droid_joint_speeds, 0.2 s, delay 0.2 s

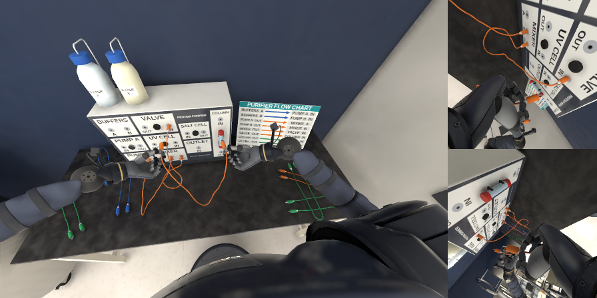R joints -1 43 -11 125 84 -55 132, 441 -108 331, 32 93 19, 15 15 -98, 0, tips 17 35 106, 19 52 108, 7 44 65, -10 42 57, -22 42 52. L joints 59 63 -85 112 -60 18 -63, 505 97 322, 32 -93 20, -16 15 98, 0, tips 18 -37 106, 19 -51 108, 6 -45 62, -10 -43 56, -22 -41 51. Torso joints 878. Base. Head -16 52. Camera 122 -20 763, 60 -17 -78, -28 -96 0

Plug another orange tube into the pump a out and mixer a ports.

[0.00, 0.00, 0.00, 0.00, 0.00, 0.00, 0.00, 1.00, 0.000, 0.000, 0.000, 0.000, 0.000, 0.000, 0.000, 0.000, 0.000, 0.000, 0.000, 0.000, 0.000, 0.000, 0.000, 0.00, 0.00, 0.01, -0.01, 0.02, 0.02, -0.01, 1.00, 0.000, 0.013, 0.005, -0.005, -0.017, 0.009, 0.000, 0.000, 0.005, 0.000, 0.000, 0.000, 0.000, 0.000, 0.000, 0.000, 0.000, 0.000, 0.00, 0.00, 0.00]
